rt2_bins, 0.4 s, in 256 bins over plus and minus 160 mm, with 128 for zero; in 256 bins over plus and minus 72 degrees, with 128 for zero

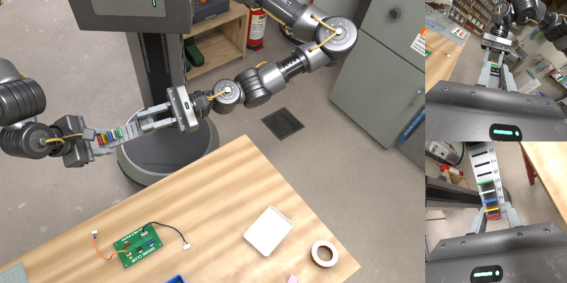R 534 -5 111, -51 41 -75, 85 37 -38, 39. L 512 101 176, 41 -91 -2, -83 -38 40, 23. Camera 985 288 790, -57 -3 -82, -5 100 0

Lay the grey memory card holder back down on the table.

0 128 128 128 128 128 128 187 128 128 128 128 128 128 121
